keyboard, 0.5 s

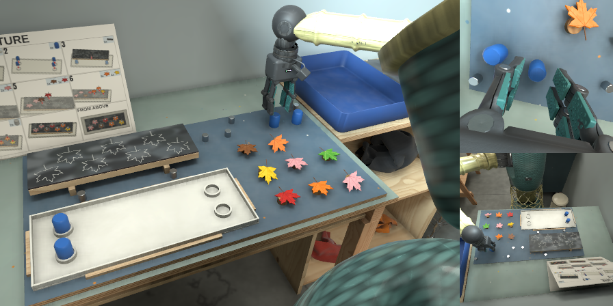R 159 563 942, -1 100 0, -92 -1 -39, 44. Camera 649, 3 62 78, 100 -4 0

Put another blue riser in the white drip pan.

> a1 f13 s1
